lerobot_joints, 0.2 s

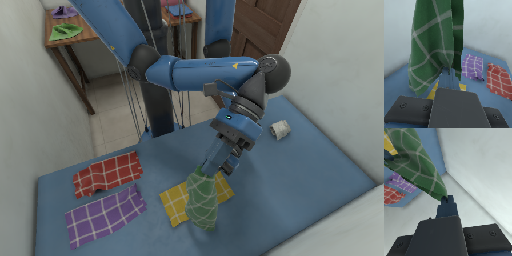R joints -45 31 79 -60 -113 -59, 549 0 1090, 42 -71 -56, 84 7 54, 2. L joints -1 1 74 84 -63 -101, 506 12 902, 40 -89 -22, -91 -41 0, 2. Torso joints 770. Base. Camera 694 -95 1444, -57 22 -79, 33 94 2
{"right_j1.pos": -45.0, "right_j2.pos": 30.9, "right_j3.pos": 79.0, "right_j4.pos": -60.1, "right_j5.pos": -112.6, "right_j6.pos": -58.9, "right_grip.pos": 2, "left_j1.pos": -0.9, "left_j2.pos": 0.6, "left_j3.pos": 73.9, "left_j4.pos": 83.5, "left_j5.pos": -62.8, "left_j6.pos": -101.1, "left_grip.pos": 2, "t1.pos": 770.3, "forward.pos": 0.0, "left.pos": 0.0, "turn_left.pos": 0.0}

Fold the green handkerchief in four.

{"right_j1.pos": -44.7, "right_j2.pos": 29.8, "right_j3.pos": 81.6, "right_j4.pos": -59.4, "right_j5.pos": -112.1, "right_j6.pos": -60.0, "right_grip.pos": 0, "left_j1.pos": -0.7, "left_j2.pos": -0.3, "left_j3.pos": 76.5, "left_j4.pos": 80.4, "left_j5.pos": -62.5, "left_j6.pos": -99.6, "left_grip.pos": 0, "t1.pos": 770.3, "forward.pos": 0.0, "left.pos": -0.1, "turn_left.pos": 0.0}
